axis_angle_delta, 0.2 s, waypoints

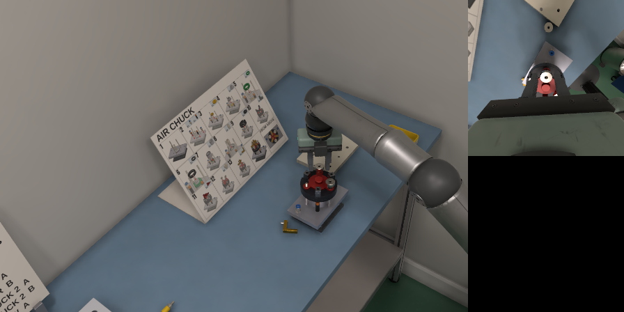R 654 126 153, 0 0 -100, -54 -84 0, 33. Base. Camera -197 790 1256, 64 -31 -70, -51 -85 -9

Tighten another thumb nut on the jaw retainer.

rotation: 0.00 0.00 1.00 25.0
base: 0.0 0.0 0.0
